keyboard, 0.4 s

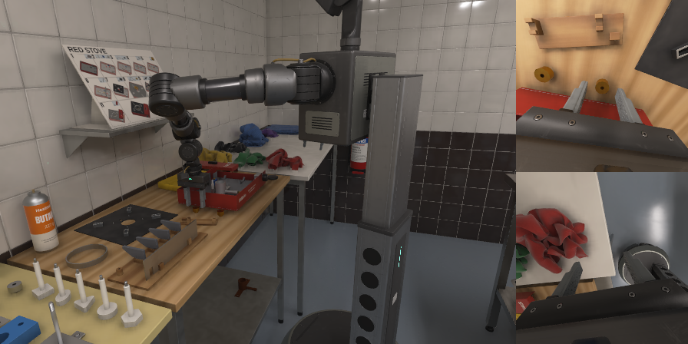R 275 381 1649, -8 98 15, 93 13 -34, 76. L -249 476 1142, 0 100 0, -94 0 34, 51. Camera 513, -1 30 95, 100 2 0

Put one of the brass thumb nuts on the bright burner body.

L> f15 x5
